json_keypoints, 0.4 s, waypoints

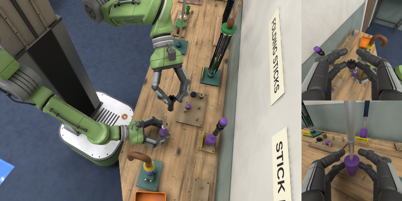R 519 -37 48, 76 58 -31, 61 -80 0, 29, tips 18 -23 147, 18 22 147, -18 23 147, -18 -23 147. L 531 -22 301, 52 -59 -62, -75 -66 -1, 18, tips 18 17 147, 18 -17 147, -18 -19 147, -18 19 147. Base. Camera 633 -322 832, -26 43 -87, 88 48 -2
{"right": {"points": [428.1, -106.5, 85.1, 504.1, -18.0, 48.0, 533.7, -56.9, 48.1], "thumb": [18.4, -22.5, 146.6], "index": [18.4, 22.4, 146.6], "middle": [-18.4, 23.2, 146.5], "ring": [-18.4, -22.9, 146.7]}, "left": {"points": [468.7, 48.6, 374.9, 516.8, -34.4, 300.4, 545.7, -9.3, 300.8], "thumb": [18.4, 17.2, 146.5], "index": [18.4, -17.1, 146.7], "middle": [-18.4, -18.8, 147.0], "ring": [-18.4, 19.3, 146.9]}, "base": [0.0, 0.0, 0.000]}

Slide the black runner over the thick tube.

{"right": {"points": [428.4, -106.2, 84.1, 504.3, -17.6, 46.8, 534.2, -56.9, 46.9], "thumb": [18.4, -22.7, 146.6], "index": [18.4, 22.7, 146.7], "middle": [-18.4, 13.7, 143.5], "ring": [-18.4, -13.2, 144.5]}, "left": {"points": [464.8, 34.3, 376.4, 509.0, -51.5, 302.4, 538.9, -27.7, 302.7], "thumb": [18.4, 17.3, 146.6], "index": [18.4, -17.4, 146.8], "middle": [-18.4, -11.8, 145.0], "ring": [-18.4, 11.2, 144.9]}}
